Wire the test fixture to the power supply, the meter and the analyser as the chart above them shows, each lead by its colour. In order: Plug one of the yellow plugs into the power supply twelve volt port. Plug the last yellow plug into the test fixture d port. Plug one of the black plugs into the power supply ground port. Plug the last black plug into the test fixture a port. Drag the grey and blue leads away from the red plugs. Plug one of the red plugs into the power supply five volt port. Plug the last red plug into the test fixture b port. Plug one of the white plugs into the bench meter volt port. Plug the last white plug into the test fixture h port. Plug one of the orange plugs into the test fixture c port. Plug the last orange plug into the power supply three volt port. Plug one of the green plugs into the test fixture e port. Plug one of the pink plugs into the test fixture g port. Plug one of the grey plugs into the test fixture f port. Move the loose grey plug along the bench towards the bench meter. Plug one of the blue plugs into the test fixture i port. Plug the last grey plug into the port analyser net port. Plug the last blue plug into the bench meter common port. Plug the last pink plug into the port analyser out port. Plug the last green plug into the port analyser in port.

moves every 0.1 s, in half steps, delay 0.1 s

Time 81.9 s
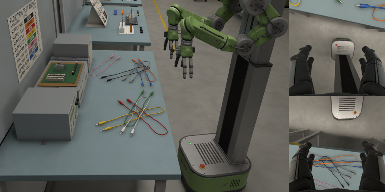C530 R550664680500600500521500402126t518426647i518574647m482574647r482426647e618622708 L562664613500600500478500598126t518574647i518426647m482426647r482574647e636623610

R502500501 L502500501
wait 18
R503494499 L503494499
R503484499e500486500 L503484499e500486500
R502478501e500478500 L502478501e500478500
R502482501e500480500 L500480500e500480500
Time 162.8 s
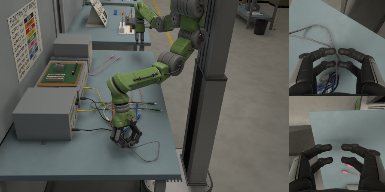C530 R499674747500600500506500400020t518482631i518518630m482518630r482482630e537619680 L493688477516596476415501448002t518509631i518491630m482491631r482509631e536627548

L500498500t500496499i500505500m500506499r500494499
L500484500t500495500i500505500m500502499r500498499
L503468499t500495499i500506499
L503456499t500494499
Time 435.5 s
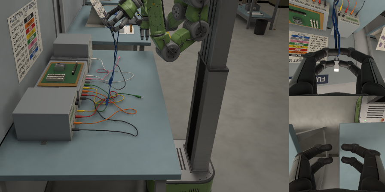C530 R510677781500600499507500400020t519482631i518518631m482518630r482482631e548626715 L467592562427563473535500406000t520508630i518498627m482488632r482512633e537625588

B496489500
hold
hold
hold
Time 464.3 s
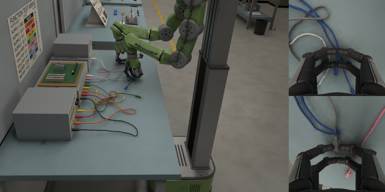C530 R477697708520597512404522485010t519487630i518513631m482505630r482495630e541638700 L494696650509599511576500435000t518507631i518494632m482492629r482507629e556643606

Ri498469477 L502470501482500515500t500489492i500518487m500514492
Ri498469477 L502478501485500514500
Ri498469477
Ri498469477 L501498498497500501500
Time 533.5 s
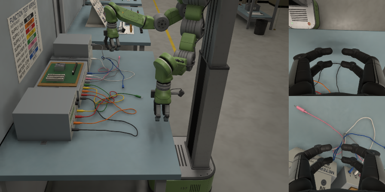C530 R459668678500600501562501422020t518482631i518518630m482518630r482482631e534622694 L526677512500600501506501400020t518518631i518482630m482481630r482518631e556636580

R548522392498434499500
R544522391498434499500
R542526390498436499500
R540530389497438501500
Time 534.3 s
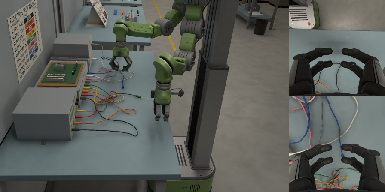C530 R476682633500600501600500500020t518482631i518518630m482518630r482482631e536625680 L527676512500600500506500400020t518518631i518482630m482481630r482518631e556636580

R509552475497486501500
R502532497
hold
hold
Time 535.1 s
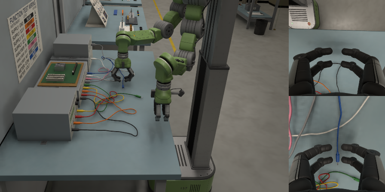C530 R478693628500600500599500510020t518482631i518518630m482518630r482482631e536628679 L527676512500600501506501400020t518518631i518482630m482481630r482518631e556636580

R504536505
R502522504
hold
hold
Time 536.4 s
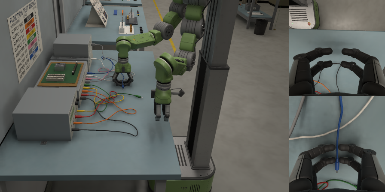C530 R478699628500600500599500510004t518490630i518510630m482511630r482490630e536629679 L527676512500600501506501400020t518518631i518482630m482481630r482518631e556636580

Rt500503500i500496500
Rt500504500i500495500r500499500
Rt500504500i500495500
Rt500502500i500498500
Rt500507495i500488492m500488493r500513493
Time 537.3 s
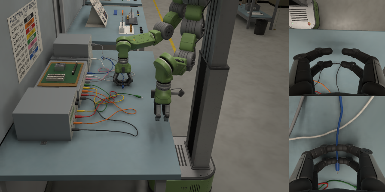C530 R478699628500600500599500510000t518496628i518505628m482508628r482493628e536629679 L527676512500600501506501400020t518518631i518482630m482481630r482518631e556636580

R503494502m500473479
R502494501t500515489i500476482m500476483r500524482
R502494501t500511492i500481487m500481488r500519487
R501494503t500508495i500486492m500486492r500514492
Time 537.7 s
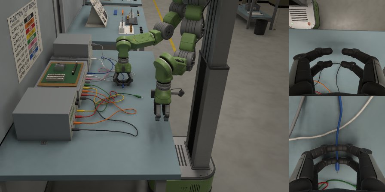C530 R478699628500600500599500510000t518495628i518505628m482508628r482493628e536629679 L527676512500600501506501400020t518518631i518482630m482481630r482518631e556636580

R501484503t500508496m500487493r500514493
R502474501r500514492
R502466501t500509495m500486492
R502468501
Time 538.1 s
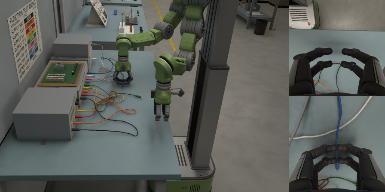C530 R478695628500600500599500510000t518495630i518505629m482508630r482492630e536628680 L527676512500600501506501400020t518518631i518482630m482481630r482518631e556636580

R502480504
R502492501
R502498501
hold
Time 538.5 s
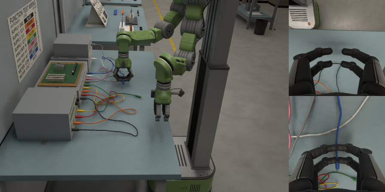C530 R478691628500600500599500510000t518495630i518505629m482508630r482492630e536627680 L527676512500600501506501400020t518518631i518482630m482481630r482518631e556636580

hold
R493488517500514500500
R484474532500530500500
R473456551500548500500
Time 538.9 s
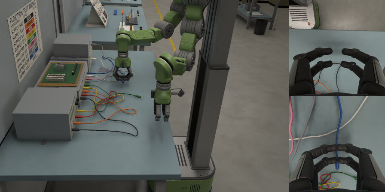C530 R476689631500600500600500500000t518495630i518505629m482508630r482492630e536627681 L527676512500600501506501400020t518518631i518482630m482481630r482518631e556636580

R465448565500562500500
R456448574500572500500t500510493i500484489m500484490r500516489
R451454578500576500500t500512491i500481486m500481487r500519486
R448462579499576502500t500514490i500479484m500478485r500522484
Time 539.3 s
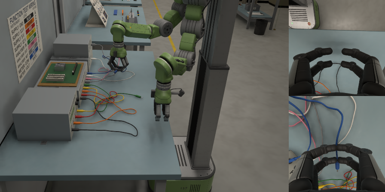C530 R469680643500600499591500459000t518495630i518505629m482508630r482492630e535626684 L527676512500600501506501400020t518518631i518482630m482481630r482518631e556636580

R445472579499576502500t500516488i500476481m500476482r500524481
R444482581499574502500t501518486i500474478m500474479r500527478
R443488580499572502500t501519484i500472475m500471476r500529475
R441492579500572504500
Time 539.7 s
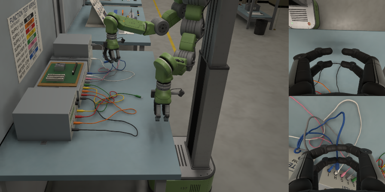C530 R456675662498600498552499414000t519495629i518505629m482508629r482493629e528625689 L527676512500600501506501400020t518518631i518482630m482481630r482518631e556636580

R443498576500568504500
R453516565500556504500
R466536552501540503500
R480550535501522503500
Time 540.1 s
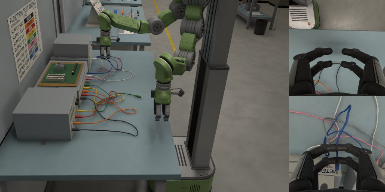C530 R446677674496600499516500401000t519496629i518505629m482508629r482493629e523625691 L527676512500600501506501400020t518518631i518482630m482481630r482518631e556636580

R489554524501510503500
R496550516499504502500
R498540512499504502500
R500524507
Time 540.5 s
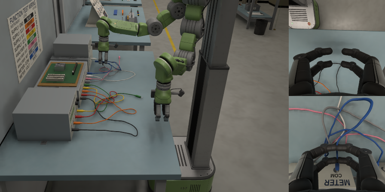C530 R443688679496600499507500400000t519496629i518505629m482508629r482493629e522628693 L527676512500600501506501400020t518518631i518482630m482481630r482518631e556636580

R502508504t499516488i500475481m500475481r500525481
Rt499513491i500480486m500480486r500521486e498486499
Rt499509495i500484491m500485491r500516491
Ri500486491m500486491r500514491
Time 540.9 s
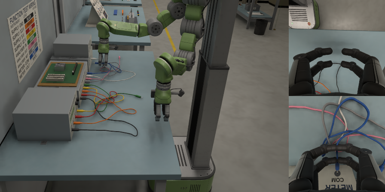C530 R443689679495600499507500400000t519495629i518505629m482508630r482493630e522628693 L527676512500600501506501400020t518518631i518482630m482481630r482518631e556636580

Ri500485491m500485491
Ri500485490r500515490
hold
R495500501501498498500
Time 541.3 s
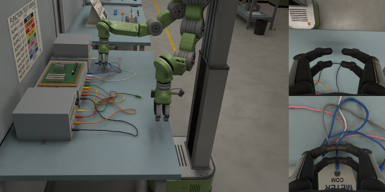C530 R443690679495600500507500400000t518495630i518505630m482508630r482493630e522628693 L527676512500600501506501400020t518518631i518482630m482481630r482518631e556636580

R485502503501498494500
R478504501500498493500
R478506501500500496500
R481504501
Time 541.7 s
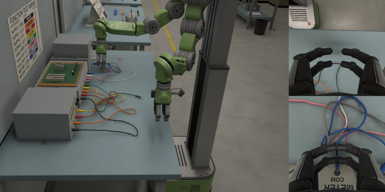C530 R439691679499600500508500400000t518495630i518505630m482508630r482493630e516625692 L527676512500600501506501400020t518518631i518482630m482481630r482518631e556636580

R487500502
R495496501
Rt500511492i500483488m500483489r500517488
R497496501t500513491i500480486m500480487r500520486
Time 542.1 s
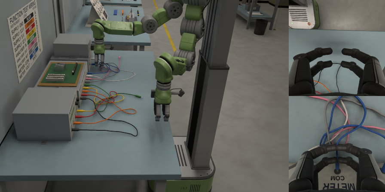C530 R437691679499600500508500400000t518495630i518505630m482508630r482493630e514624692 L527676512499600501506501400020t518518631i518482630m482481630r482518631e556636580

Rt500515489i500478483m500477484r500522483
Rt500517487i500475480m500475481r500525480
R496498502t500519484i500472475m500472476r500528475
R490498501t500520483i500471474m500471475r500530474
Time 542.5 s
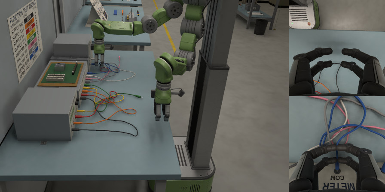C530 R437691679499600500508500400000t519495630i518505630m482508630r482493630e514624692 L527676512500600501506501400020t518518631i518482630m482481630r482518631e556636580

R481496501
R477496500498500499500
R477494500
R478492501
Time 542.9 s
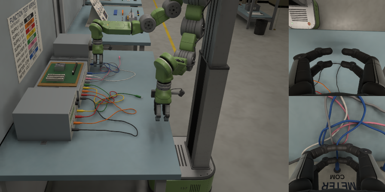C530 R435691679501600500507500400000t519496630i518505630m482508630r482493630e510622692 L527676512499600501506501400020t518518631i518482630m482481630r482518631e556636580

hold
R492494502
R496494502
hold
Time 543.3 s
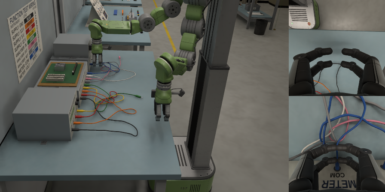C530 R434691679500600500508500400000t519496630i518505630m482508630r482493630e510622692 L527676512500600501506501400020t518518631i518482630m482481630r482518631e556636580

hold
hold
R499496502t500519484r500529475
R502492501t500512489i500479483m500478483r500521483
R503476502t500498498i500497495m500495495r500504495
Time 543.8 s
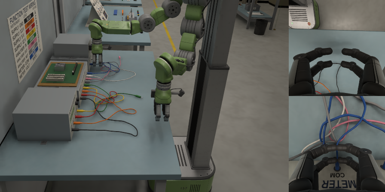C530 R434691679500600500508500400000t519495630i518505630m482508630r482493630e510622692 L527676512500600501506501400020t518518631i518482630m482481630r482518631e556636580

R508454502t500487502i500511500m500508500r500491500
R519426504t500486502i500514501m500510499r500489499
R540412507502504501500t500488501i500514501m500510501r500488501
R568426518500518500500t500496499i500507501r500494501
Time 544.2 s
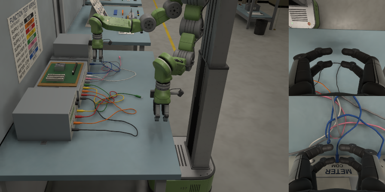C530 R438678679499600500507500400020t519481631i518517630m482516630r482484630e514621692 L527676512500600501506501400020t518518631i518482630m482481630r482518631e556635580

R589446530501536498500i500502501m500502501
R602468547499550497500t500502500
R600478559499558497500i500499500
R571488582499562497500i500499500
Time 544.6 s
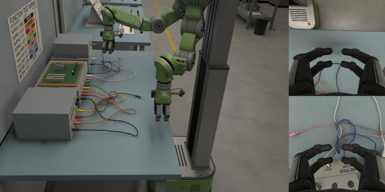C530 R457669687499600500475499403022t519481631i518519631m482518631r482482630e532625697 L527676512500600501506501400020t518518631i518482630m482481630r482518631e556636580

R534494605501564498500
R508500620501564498500
R499508619499564497500
R505528600499574497500
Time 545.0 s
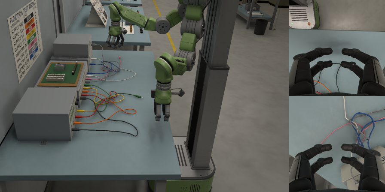C530 R460669710499600499435499424021t519482631i518518631m482518631r482482630e534627703 L527676512500600501506501400020t518518631i518482630m482481630r482518631e556635580

R519552575501582498500
R532576544503584499500
R536586521503578499500
R528576507502552501500
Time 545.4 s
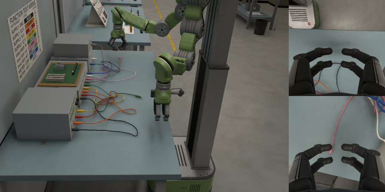C530 R465683720501600500404501472021t519482631i518518631m482518631r482482630e539634704 L527676512500600500506500400020t518518631i518482630m482481630r482518631e556636580

R515558502502526501500
R504532500
hold
hold
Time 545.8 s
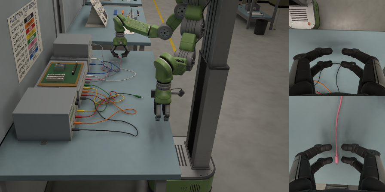C530 R467691720500600500401501483021t519482631i518518631m482518631r482482630e541636704 L527676512500600500506501400020t518518631i518482630m482481630r482518631e556636580

hold
R504514505
R505530507
R505540507
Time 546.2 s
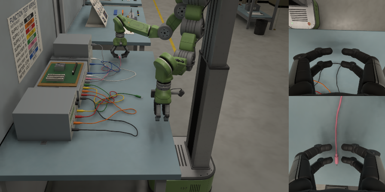C530 R467694721500600500401501483021t519482631i518518631m482518631r482482630e542637704 L527676512500600501506501400020t518518631i518482630m482481630r482518631e556636580

R502536504
R502522501
R502506501499500502500
hold
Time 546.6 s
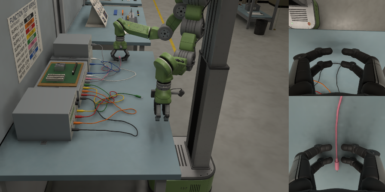C530 R467699721500600500401500483020t519482630i518518630m482518630r482482630e542638704 L527676512500600501506501400020t518518631i518482630m482481630r482518631e556635580

hold
Rt500502500i500498500m500498500r500502500
Rt500504500i500495500m500495500r500505500
hold
Rt500503501i500496501m500496501r500504501
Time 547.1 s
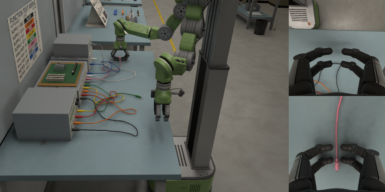C530 R467699721500600500401500483013t519486630i518514630m482514630r482485630e542638704 L527676512500600501506501400020t518518631i518482630m482481630r482518631e556636580

Rt500503501i500496501m500496501r500504501
Ri500496501m500496501r500504501
Rt500503500i500495500m500495500r500505500
Rt500504500i500495500m500495500r500505500
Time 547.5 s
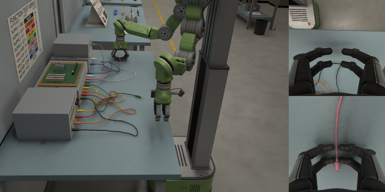C530 R467699721500600500401500483005t519489630i518510630m482510631r482489631e542638704 L527676512500600501506501400020t518518631i518482630m482481630r482518631e556636580

Ri500495500m500501500r500499500
Rt500504500i500495500m500501500r500499500
Rt500504500i500495500
Ri500495500
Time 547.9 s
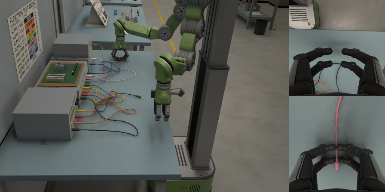C530 R467699721500600500401500483000t519492631i518507631m482511631r482489631e542638704 L527676512500600501506501400020t518518631i518482630m482481630r482518631e556636580

Rt500503498i500493496m500493497r500507497
Rt500512491i500481486m500481488r500519488
Rt500519484i500472475m500472477r500528477
Rt500520483i500470473m500472475r500529475
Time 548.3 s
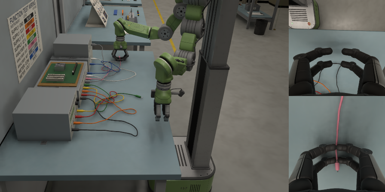C530 R467699721500600500401500483000t519493630i518505630m482507629r482492629e542638704 L527676512500600501506501400020t518518631i518482630m482481630r482518631e556636580

Rm500472477r500528477
R504502500
R504498500
R502496501
R502494501t499519486i500472477m500474480r500526480
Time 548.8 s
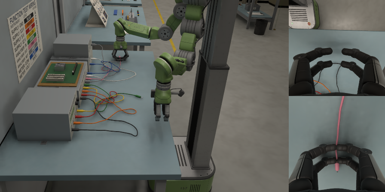C530 R467699721500600500401500483000t519493629i518506630m482507629r482492629e542638704 L527676512500600500506501400020t518518631i518482630m482481630r482518631e556636580

Rt499515489i500476482m500479485r500522485
R502494501t500512492i500481487m500483489r500517489
R502486501t500510493i500484489m500486492r500514492
R502474501
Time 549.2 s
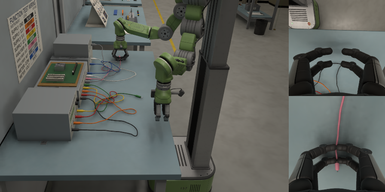C530 R467697721500600500401500483000t519493630i518506631m482507629r482492629e542638704 L527676512500600500506501400020t518518631i518482630m482481630r482518631e556636580

R502468501
R502468501i500483489r500515491
R502478501
hold
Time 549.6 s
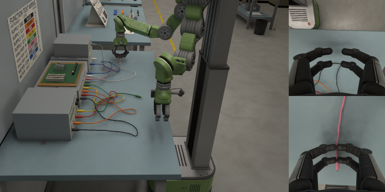C530 R467692721500600500401500483000t519493631i518506631m482507630r482492630e542637704 L527676512500600500506501400020t518518631i518482630m482481630r482518631e556636580

hold
hold
R502482488500484500500
R504460472500464500500
R504436456500442500500
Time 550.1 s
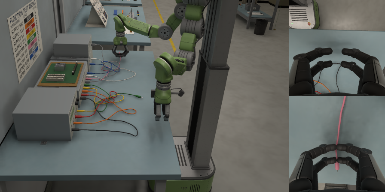C530 R467690720500600500402500479000t519493631i518506631m482507630r482492630e542636704 L527676512500600500506500400020t518518631i518482630m482481630r482518631e556636580

R504422445500426500500t500513491i500480485m500482488r500518488
R497420441500416500500t500515489i500477482m500480485r500521485
R490428441499414497500t500517487i500475479m500477482r500523482
R479440444499414497500t500518486i500472476m500475480r500526480
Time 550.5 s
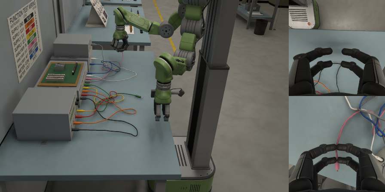C530 R467675710499600501424500435000t519493630i518506631m482507630r482492630e542632702 L527676512500600500506500400020t518518631i518482630m482481630r482518631e556636580

R471452446500414500500t500520484i500470473m500472477r500528477
R457462450499416502500t500520483i500469471m500471475r500529475
R443470454500422500500
R428488465500442500500
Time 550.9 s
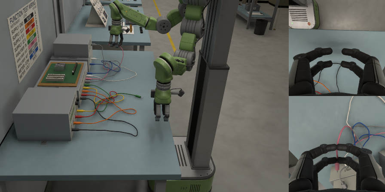C530 R459664697499600501482501402000t519494630i518506631m482507629r482492629e532623699 L527676512500600500506501400020t518518631i518482630m482481630r482518631e556636580

R420506479497466501500
R427516491497486501500r500529476
R444518498499496502500
R470512499
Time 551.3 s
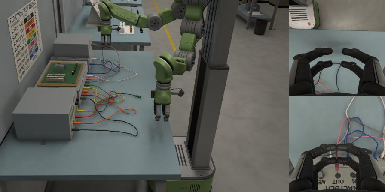C530 R445665693501600500504500400000t519494630i518506631m482507629r482492629e520620697 L527676512500600501506501400020t518518631i518482630m482481630r482518631e556636580

hold
Rt499519485i500470474m500473478r500528478
Rt499516488i500474479m500477483r500523483
Rt500512491i500479485m500482488r500519488
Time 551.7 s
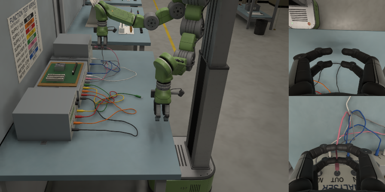C530 R441666692500600500504500400000t519494630i518506631m482507629r482492629e517620697 L527676512500600500506501400020t518518631i518482630m482481630r482518631e556636580

Rt500510493i500482488m500486491r500515491
R498500503
R501502503
Rm500485490
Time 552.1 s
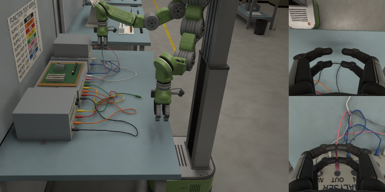C530 R441667692500600500504500400000t519493631i518506632m482508630r482492630e517620697 L527676512500600501506501400020t518518631i518482630m482481630r482518631e556636580

hold
hold
hold
hold
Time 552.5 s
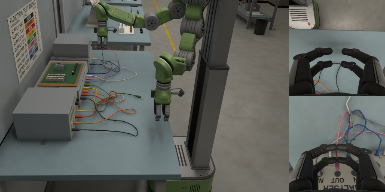C530 R441667692500600500504500400000t519493631i518506632m482508630r482492630e517620697 L527676512500600501506501400020t518518631i518482630m482481630r482518631e556636580

R489502503501500498500
R478504501499500497500
R476506502499500497500
R480506502
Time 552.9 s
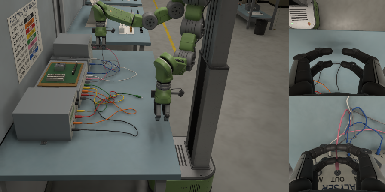C530 R438668692501600500504500400000t519493631i518506632m482508630r482492630e513619697 L527676512500600501506501400020t518518631i518482630m482481630r482518631e556636580

R486502501
R491496499
R495494501t500512492i500481486m500483489r500517489
Rt500514490i500478483m500480486r500520486
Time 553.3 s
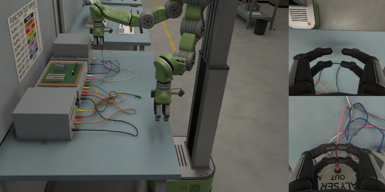C530 R435668692502600500504500400000t519493631i518506632m482508630r482492630e510618697 L527676512500600500506501400020t518518631i518482630m482481630r482518631e556636580

Rt500516488i500475480m500477483r500523483
Rt500517486i500473476m500475480r500525480
Rt500519484i500470473m500473477r500527477
Rt500521482i500468470m500471474r500530474
